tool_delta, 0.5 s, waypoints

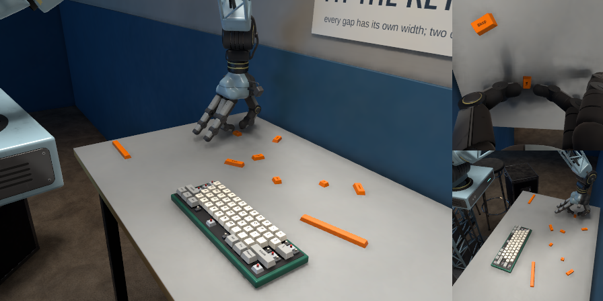R 37 417 1057, 0 100 0, -82 0 -57, 20, tips 0 -23 158, 30 122 159, 0 20 160, -30 122 159. Camera 437, 0 42 91, 100 -1 0

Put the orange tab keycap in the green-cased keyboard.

R499501519500500500501t500501500i500502498m500500500r500502498
